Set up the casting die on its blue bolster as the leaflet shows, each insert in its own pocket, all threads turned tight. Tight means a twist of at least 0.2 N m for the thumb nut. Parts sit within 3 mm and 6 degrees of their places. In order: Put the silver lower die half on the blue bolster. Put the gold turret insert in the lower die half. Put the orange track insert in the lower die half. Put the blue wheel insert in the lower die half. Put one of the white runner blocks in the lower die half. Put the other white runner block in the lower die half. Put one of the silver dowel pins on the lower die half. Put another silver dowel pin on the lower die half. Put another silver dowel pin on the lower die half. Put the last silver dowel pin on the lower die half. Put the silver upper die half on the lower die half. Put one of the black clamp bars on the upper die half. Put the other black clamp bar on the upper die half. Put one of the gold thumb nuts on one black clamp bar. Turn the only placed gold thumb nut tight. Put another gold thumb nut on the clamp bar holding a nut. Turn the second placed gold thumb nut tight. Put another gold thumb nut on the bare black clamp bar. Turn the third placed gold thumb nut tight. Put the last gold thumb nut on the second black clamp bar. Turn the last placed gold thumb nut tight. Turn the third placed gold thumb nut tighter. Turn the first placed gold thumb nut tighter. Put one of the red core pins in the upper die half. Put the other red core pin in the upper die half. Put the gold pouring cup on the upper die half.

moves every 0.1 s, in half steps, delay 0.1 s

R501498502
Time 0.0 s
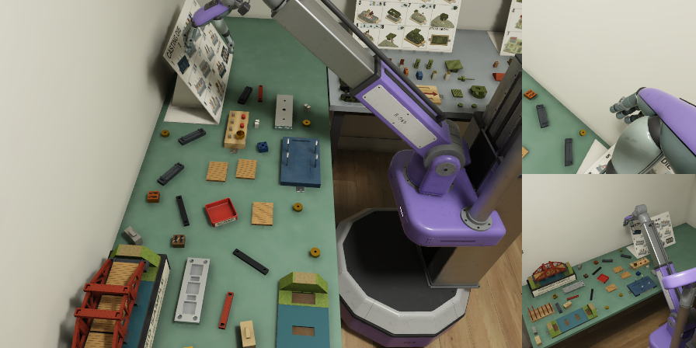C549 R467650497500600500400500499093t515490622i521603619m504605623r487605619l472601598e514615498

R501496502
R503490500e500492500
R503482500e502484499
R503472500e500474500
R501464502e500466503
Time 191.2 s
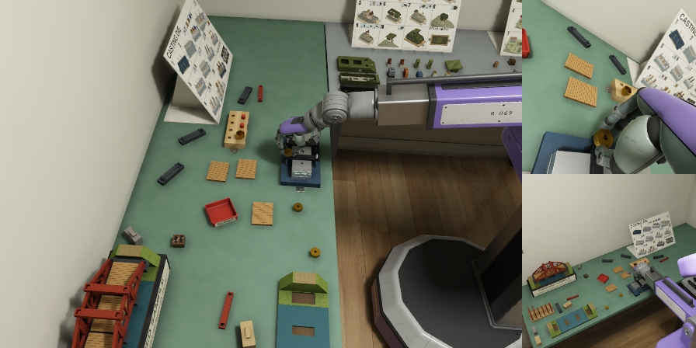C549 R524719472500600499417501556017t514532621i525565623m506564622r492529565l483531557e573664457

R500498497503624500500
R499498498503624498500
R498500497502622496500
R496500498500622497500
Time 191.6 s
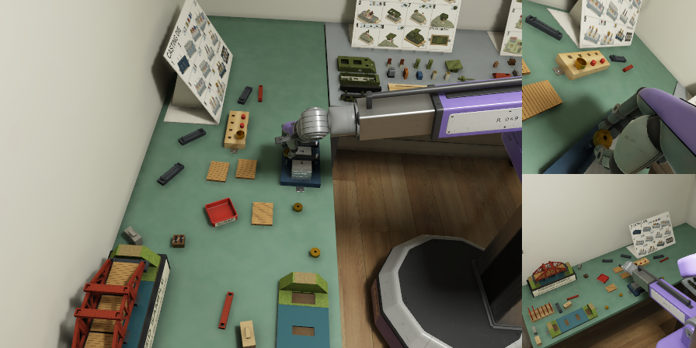C549 R524719472499600500484500599017t515531622i525564623m506563622r492529565l483531557e557665444

R497500500500624497500
R497500500500624497500
R500498503500624497500
R500498503499602498500
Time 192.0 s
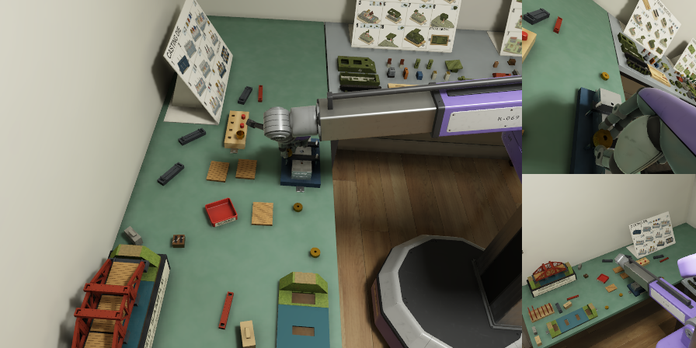C549 R523720472500600500562500579017t515531622i525564623m506563622r492529565l483531557e534665446

R501498504499558498500
hold
R501498502499504498500
hold
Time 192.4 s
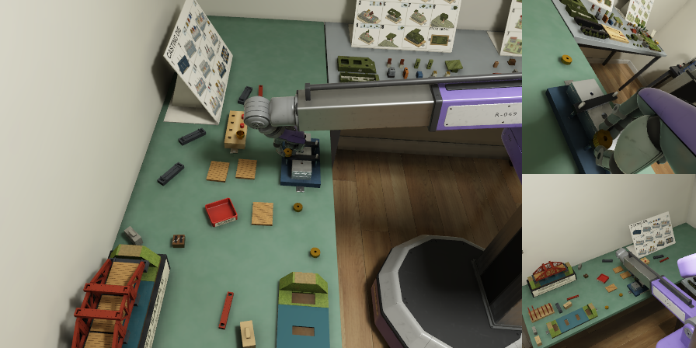C549 R523719472500600500590500543017t515531622i524564623m506562622r492529565l483531557e525665454

Rt503511497i499494499m499494498
R502500503500496500500t501504499i499498499m500498499r500500499
R504500505501492502500t500499500i500501500m501500500r500500499l499500500
R504500505501490502500m501501500r499500500l499500500
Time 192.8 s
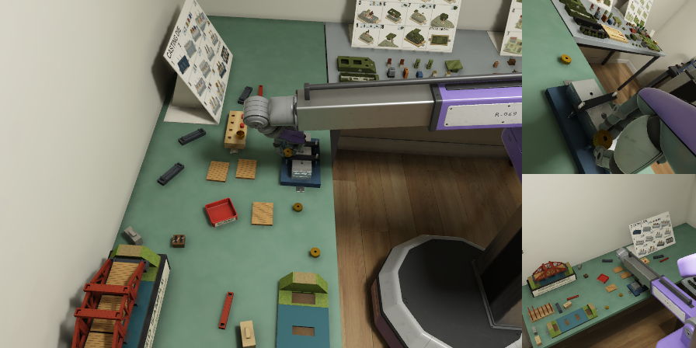C549 R523719472501600500590499543017t515531622i524564623m506562622r492529565l483531557e524665454

R502500503498486501500i500501500m500501500r499500500l501500500
R501500502498452501500t501500500i500501500m500502500r500500501l501500500
R500500500500412500500t501498500i500503500m500503500r501500500
R500498497501386502500t500496500i500504500m500505500
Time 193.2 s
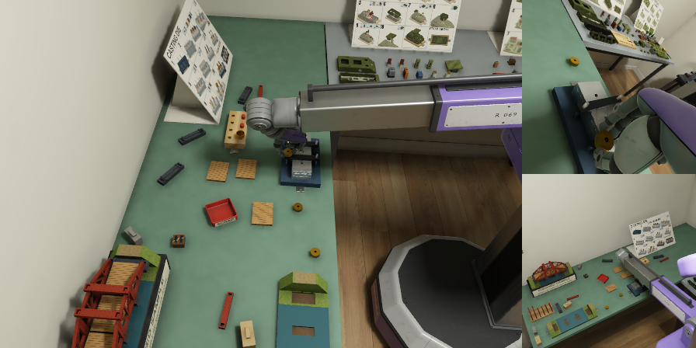C549 R523720472500600499583500556021t515528622i524565623m506564622r492529565l483531556e527665452

R502496499501378502500i500503500
R503496498501376502500r499500502l500500502
R504496499501376502500i500501500r499501507l500500508
R504496499501376502500m500501500r499501506l500500507
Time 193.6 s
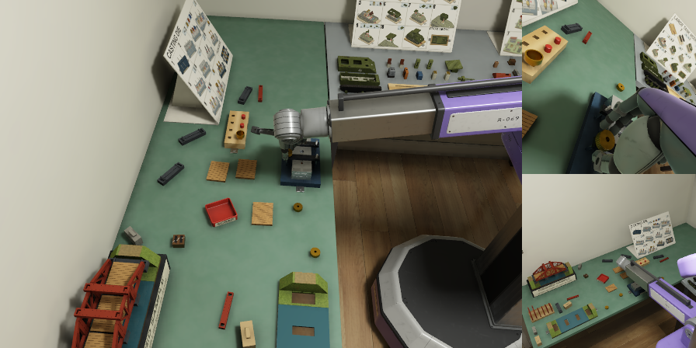C549 R523720472501600499518501598029t515525622i524569623m506569622r493529565l483531557e546665444

R504498502500376503500l499501509
R506498501500376503500r500501503l499501507
R504498502500378503500i499501500r500501503
R504496502500382503500r500501503l500502505
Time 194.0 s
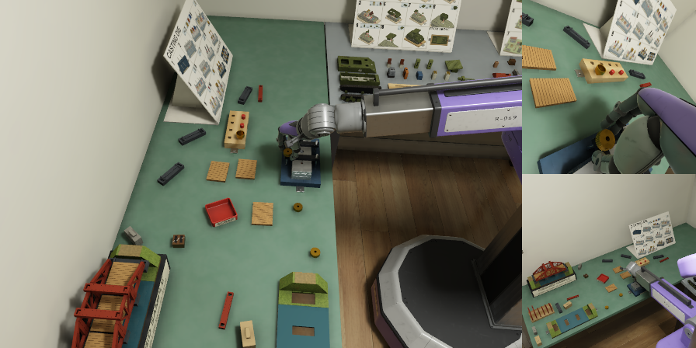C549 R523720472502600500440501580030t515524622i524570623m506570622r492530573l482531566e567665450

R502496503498388504500r499501503l501501502
R502494503498394504500l501501502
R501496504498394504500r500500502
R500496503497390502500r500500501
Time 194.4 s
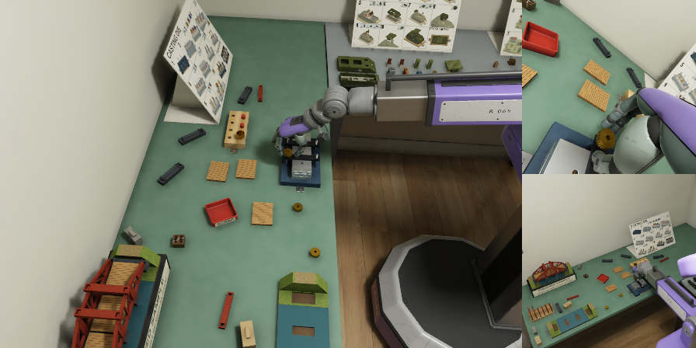C549 R524720472502600501401501516031t515524622i523570623m506570622r491532577l482532570e575664465

R500496503496386501500
R498496501496380501500
R498496501496376501500
R498496501496378501500
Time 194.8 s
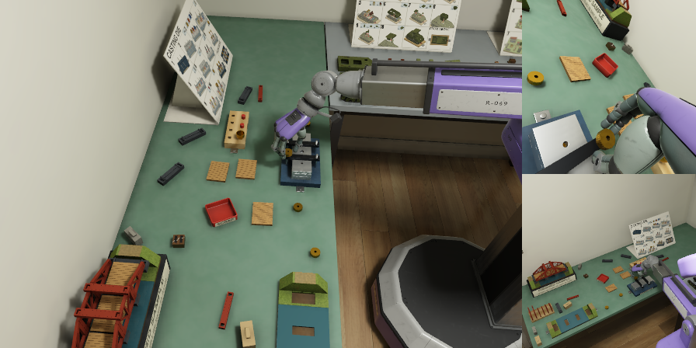C549 R524720472501600501417501444031t515524622i523570623m506570622r491532578l482532570e568665482

R500496503497378500500
R500496503499376498500
R498496501499376498500
R499496498498378497500
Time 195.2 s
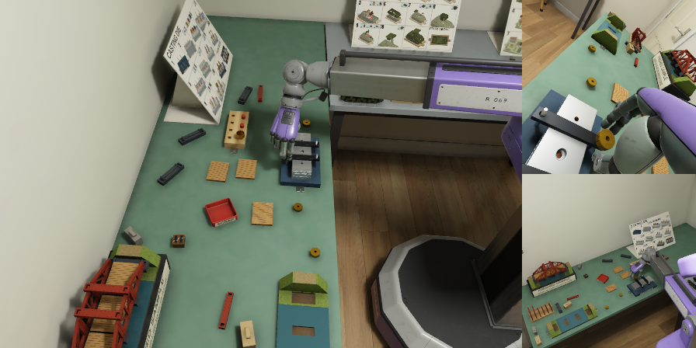C549 R524720472499600501475501403031t515524622i523570623m506570622r491532578l482532570e548665491

R500498497498378497500
R502496496500394497500
R503496498500438497500
R503496498500476497500
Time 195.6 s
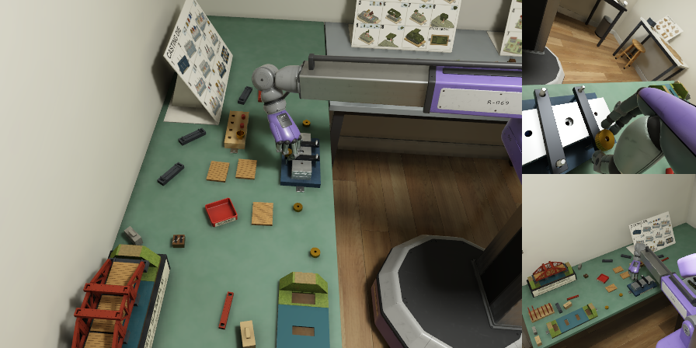C549 R523720472499600500554501416031t515524622i523570623m506570622r491532578l482532570e528666485

hold
hold
R501498502500504500500t500501500i500501500
R501498502500508500500t500505500i500497500m500496500
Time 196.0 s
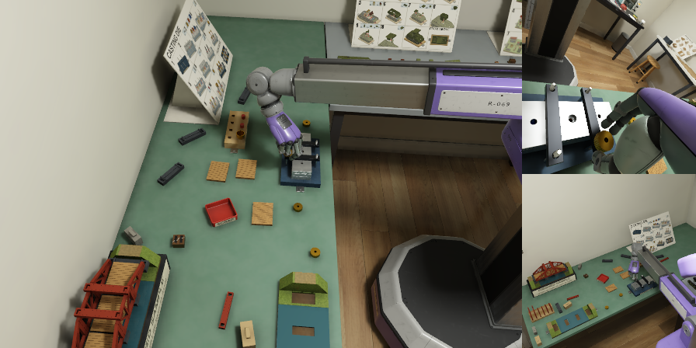C549 R523720472500600500568500427031t515524622i523570623m506570622r491532578l482532570e526666483

R501498502500510500500i500494500
R503498500500510500500t500505500i500492500m500496500
R503498500500510500500t500505500i500496500m500496500
R503498500500518500500t501500500i500497500m500496501
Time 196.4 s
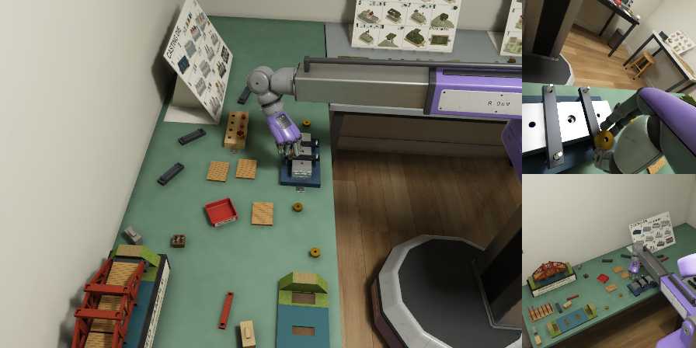C549 R523720472500600500564500423022t515529622i523565623m506566622r491532578l482532570e527666484

R501498502500552500500t501505499m500499500
R501498504500590500500t502513496i499494499m500497498r500499496l501500498
R504498505498614501500t503520492i499491497m499493496l502499496
R504498502498620501500t504520492i499489497m499491496r500499496
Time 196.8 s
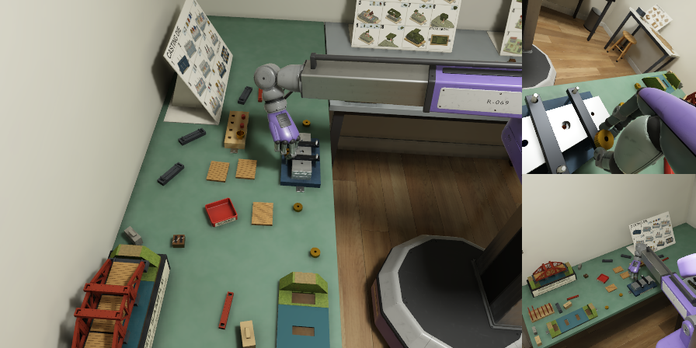C549 R523720472501600501536500407019t514530622i524564623m506564623r491531578l482532570e533666489

R503496500500622503500t504520492i498487497m499490496r500499496l502499496
R503496500501622502500r500499496l501499496
R504496499501622502500m500491497r500499496l501499496
R504496499500622503500r500499496l501500496
